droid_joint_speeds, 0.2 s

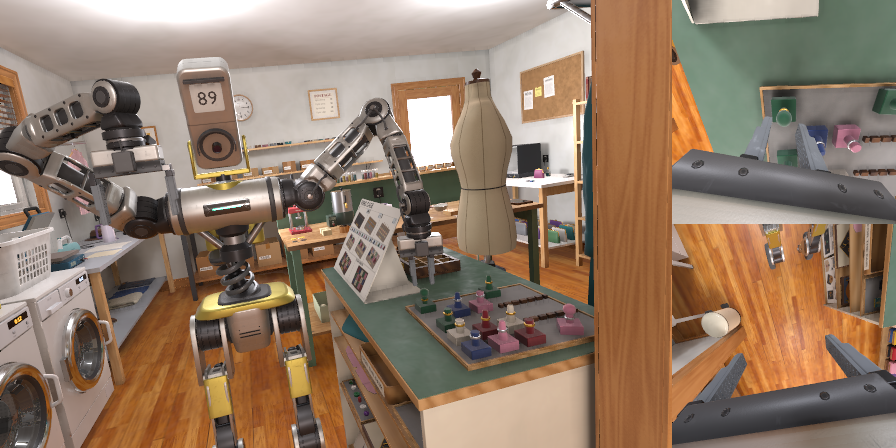R joints 138 35 -105 97 -50 100 -120, 378 -142 385, 0 0 -100, 0 100 0, 110. L joints -3 133 -46 123 -61 33 163, 239 472 94, 0 1 -100, 29 96 1, 34. Torso joints 475. Base. Camera 1170 57 447, -96 21 -17, 23 97 -12

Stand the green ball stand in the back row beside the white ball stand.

[0.00, -0.01, 0.00, -0.01, 0.00, 0.01, 0.00, 0.00, -0.13, -0.18, 0.01, -0.04, -0.28, -0.10, 0.12, 0.69, -0.003, 0.000, 0.000, 0.00]
